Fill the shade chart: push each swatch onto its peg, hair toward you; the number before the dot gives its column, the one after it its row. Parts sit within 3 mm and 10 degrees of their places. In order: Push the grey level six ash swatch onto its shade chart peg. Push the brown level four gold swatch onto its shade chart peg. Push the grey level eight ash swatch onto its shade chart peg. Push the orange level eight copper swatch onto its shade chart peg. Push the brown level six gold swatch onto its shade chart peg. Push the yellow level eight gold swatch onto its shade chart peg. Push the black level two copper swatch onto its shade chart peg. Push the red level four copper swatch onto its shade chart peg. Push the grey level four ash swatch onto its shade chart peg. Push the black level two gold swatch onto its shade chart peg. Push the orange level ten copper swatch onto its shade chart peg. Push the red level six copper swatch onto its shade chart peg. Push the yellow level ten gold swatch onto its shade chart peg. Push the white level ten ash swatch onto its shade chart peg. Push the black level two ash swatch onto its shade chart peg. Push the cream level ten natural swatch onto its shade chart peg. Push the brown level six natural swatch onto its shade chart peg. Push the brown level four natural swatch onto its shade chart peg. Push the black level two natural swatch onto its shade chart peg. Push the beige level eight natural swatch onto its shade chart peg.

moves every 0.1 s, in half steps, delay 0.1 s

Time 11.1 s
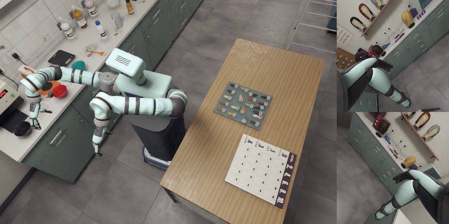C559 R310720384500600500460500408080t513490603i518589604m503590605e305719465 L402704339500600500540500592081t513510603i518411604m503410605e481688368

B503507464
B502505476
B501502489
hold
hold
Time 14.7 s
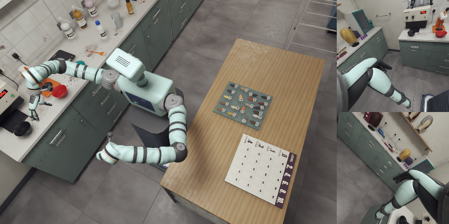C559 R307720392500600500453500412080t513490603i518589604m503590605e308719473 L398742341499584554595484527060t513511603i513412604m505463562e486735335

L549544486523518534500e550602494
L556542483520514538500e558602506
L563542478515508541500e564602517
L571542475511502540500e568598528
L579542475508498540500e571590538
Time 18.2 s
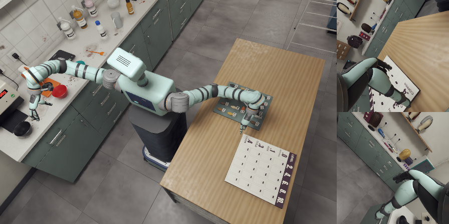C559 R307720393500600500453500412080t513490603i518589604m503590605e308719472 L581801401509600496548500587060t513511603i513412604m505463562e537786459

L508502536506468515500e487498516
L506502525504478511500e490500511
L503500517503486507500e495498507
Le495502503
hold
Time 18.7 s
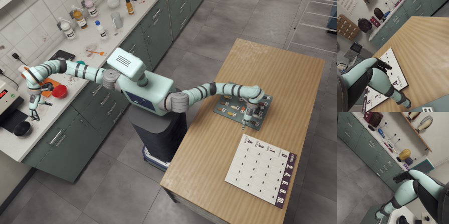C559 R307720393500600500453500412080t513490603i518589604m503590605e308719472 L582802407500600500531500595060t513511603i513412604m505463562e535785462

hold
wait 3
L500496500
hold
hold
Li500501500
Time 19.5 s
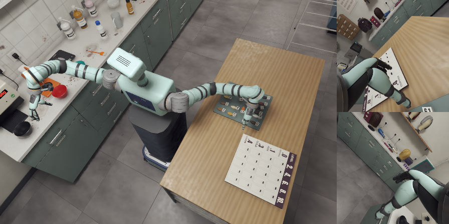C559 R307720393500600500453500412080t513490603i518589604m503590605e308719472 L582802407500600500531500595060t513511603i513412604m505463562e535785462

L502502502500504500500t500494501i500506501
L503510509502510500500t500489501i500511501
L507520517502520498500t500488501i500510500
L512530524502528498500t500488500
L515544533504538499500t500488500i500507499
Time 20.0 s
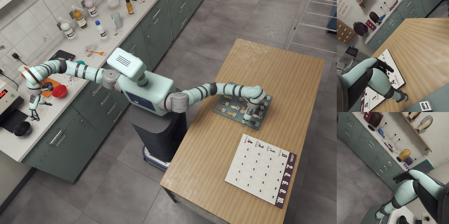C559 R307720393500600500453500412080t513490603i518589604m503590605e308719472 L584807411501600501544499590040t513498605i513426606m505463562e536785461

L518554539505544497500t500492500
L516554535505540497500t500493500i500507500
L511548528505532497500t499500500i500501500
L506532515502518498500t500497500i500504500
L501518506502506498500t500495499i500506499
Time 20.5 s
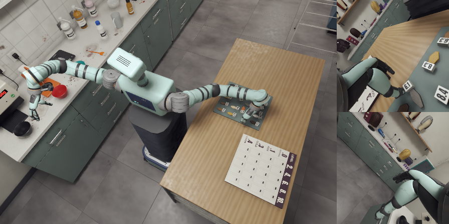C559 R307720393500600500453500412080t513490603i518589604m503590605e308719472 L588820419503600503570496571028t512489605i513433606m505463562e539785458

L500506502t501484498i501517497m501500498
Lt500499500i500501500m501500500
L500498498500500500500i499495501m500500501
hold
L500498500
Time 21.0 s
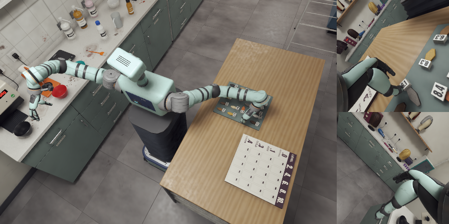C559 R307720393500600500453500412080t513490603i518589604m503590605e308719472 L588822419503600504570495571023t513485604i513436605m505463562e539786457

L501500504i500499500
L501502506
L501504506
L503506507
L503506507
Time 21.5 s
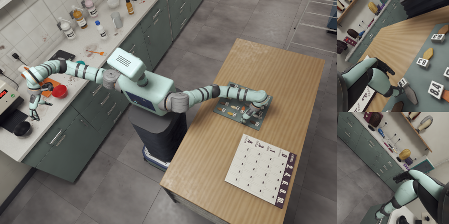C559 R307720393500600500453500412080t513490603i518589604m503590605e308719472 L588823421503600504570495571024t512486604i513435605m505463563e539787457

L503506507500498498500
L501506504
L500508502
L500510500
L500510498
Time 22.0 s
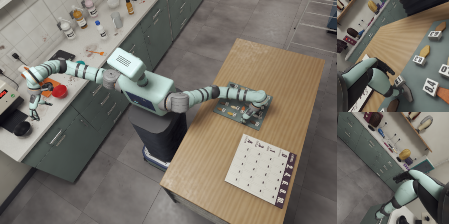C559 R307720393500600500453500412080t513490603i518589604m503590605e308719472 L589826422504600504570494571024t512486604i513435605m505463563e538789456

L500508500
L500508500
L500508500
L500498500
hold
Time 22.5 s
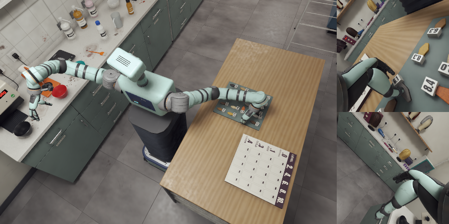C559 R307720393500600500453500412080t513490603i518589604m503590605e308719472 L589827422505600504570494571024t512486604i513435605m505463563e538790456

hold
hold
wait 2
L498496500500500502500t500499500i500501500
L496496499t500495500i500505500
hold
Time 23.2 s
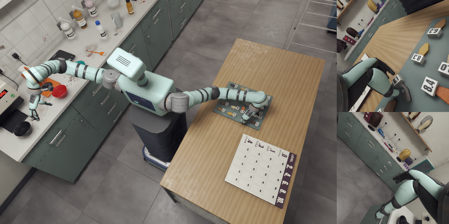C559 R307720393500600500453500412080t513490603i518589604m503590605e308719472 L589827422504600504570495572024t513486604i513436605m505463563e538789456

Lt500495500i500505500
L500498500t500496500i500506500
Lt500496500i500506500
Lt500496500i500506500
Lt500495500i500506500
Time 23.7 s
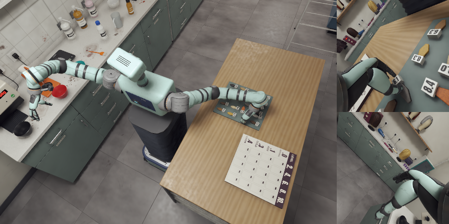C559 R307720393500600500453500412080t513490603i518589604m503590605e308719472 L589827422504600504570495572013t513480605i513445606m505463563e538789456

Lt500495500i500506500
Lt500495500
Lt500495500i500501500
L500494500t500497499i501505498
L500486498t501493498i502510497m500500498
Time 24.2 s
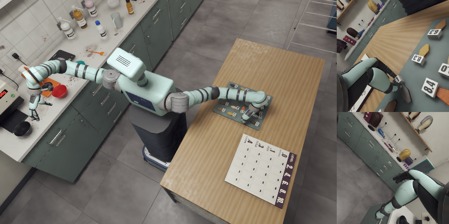C559 R307720393500600500453500412080t513490603i518589604m503590605e308719472 L589827422504600504570495571008t513476605i513448606m505463563e538789456

L501474496t501489496i503514495m500500497
L501462492500496502500t501486496i502514495
L505456468500480502500m500500497
L510458441500464500500
L516472419500454500500t501487496m500500497e507522471
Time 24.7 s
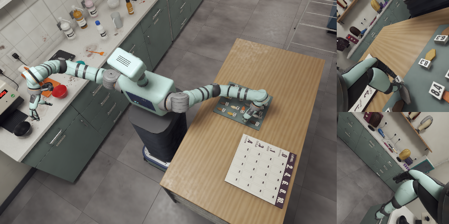C559 R307720393500600500453500412080t513490603i518589604m503590605e308719472 L589819417502600504562495578007t513476605i513450605m505463559e540785457

L518486408500448500500
L518494404500444500500
L518498406500442500500m500500498
L518498406500444500500e504534452
L518498406498444500500e505532448
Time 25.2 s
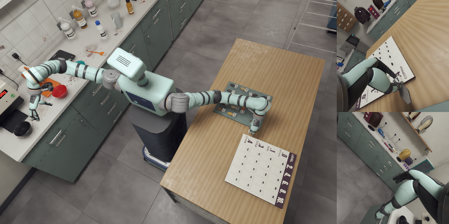C559 R307720393500600500453500412080t513490603i518589604m503590605e308719472 L594816392499600506516494599007t513476604i513450605m505463556e542793445

L518498406498444500500m500500498e505526448
L518498408500444500500e507520446
L518498406500444500500e510516443
L516498405500442498500t502487496m500499498e510512439
L516498405500442498500e511506437
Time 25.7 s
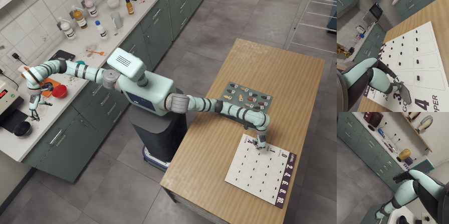C559 R307720393500600500453500412080t513490603i518589604m503590605e308719472 L598816366495600505464494593007t513476604i513450605m505463554e545798429

L518500406500444500500e510502427
L518502408500444500500e510500418
L517504410500444498500
L514510417498450498500
L512514431498458498500
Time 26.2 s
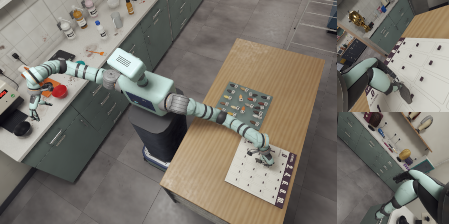C559 R307720392500600500453500412080t513490603i518589604m503590605e308719472 L603817340493600502422494562007t513476604i513450605m505462552e547797408

L507516457500472498500
L503514480500486498500
L501508496
L500500502500500500500
hold
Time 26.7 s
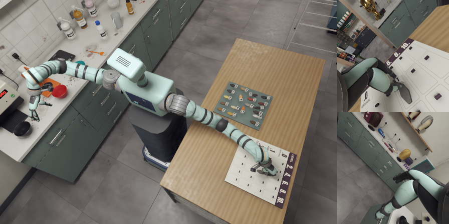C559 R307720392500600500453500412080t513490603i518589604m503590605e308719472 L604821331494600500412495547007t514476604i513450605m505462552e546796401

hold
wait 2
L499498506
hold
L501496504
hold
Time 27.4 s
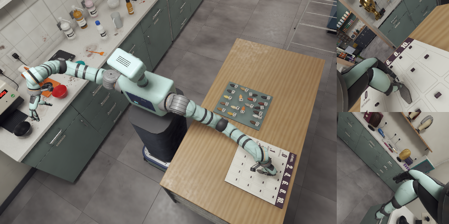C559 R307720392500600500453500412080t513490603i518589604m503590605e308719472 L604821332494600500412494547007t514476604i513450605m505462552e546796401

hold
hold
L504494503
L510494502
L508502503500500498500
L502510502
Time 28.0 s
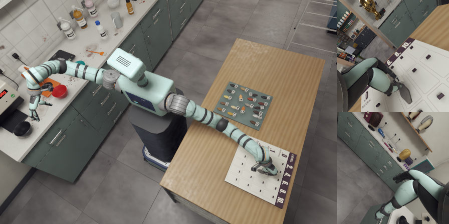C559 R307720392500600500453500412080t513490603i518589604m503590605e308719472 L606821332494600500412494547007t514476604i513450605m505462552e546796401

L500514502
L500514502
L500512502
L500510502
L500506502
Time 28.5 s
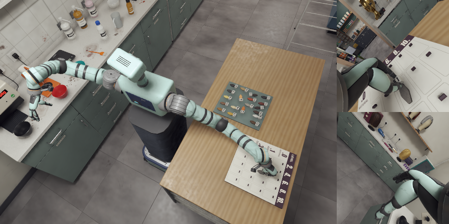C559 R307720392500600500453500412080t513490603i518589604m503590605e308719472 L606826332495600501412495547007t514476604i513450605m505462552e546797401

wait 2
L500500502
Lt500490497i501509497
L500498502t500497499i500503499
L500496502t500501500i500499500
L500494502t500501500i500499500
L500492502t500502500i500498500
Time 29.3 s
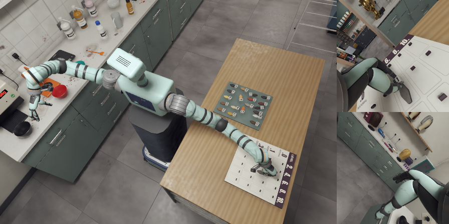C559 R307720392500600500453500412080t513490603i518589604m503590605e308719472 L606826332494600501412495547009t513477604i513449606m505462552e546797401

L500486502t500502500i500498500
L499478504t500505500i499493500m500500501
L500468510t500510500i500488500m500503503
L500458522500502500500t500507500m500500505
L500462559500504500500m500500505
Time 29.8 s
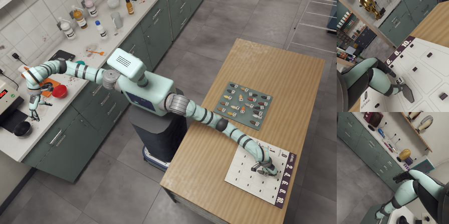C559 R307720392500600500453500412080t513490603i518589604m503590605e308719472 L606821333495600501412495548020t513484604i513439606m505464554e547796403

L501470600500504500500m500500505
L504482622500506500500m500500505
L504492633502506500500m500500504
L504498634502506500500
L502498634502506500500
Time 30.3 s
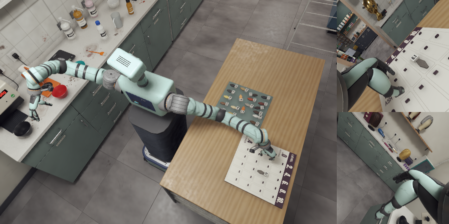C559 R307720393500600500453500412080t513490603i518589604m503590605e308719472 L607816362495600501415496552025t513487604i513435606m505463562e544799427

L502498634502506500500e469504586
L504498633502506500500e467502578
L504502633502506500500e465496573
L503506628502506500500e464494567
L501512614502506500500e467496553
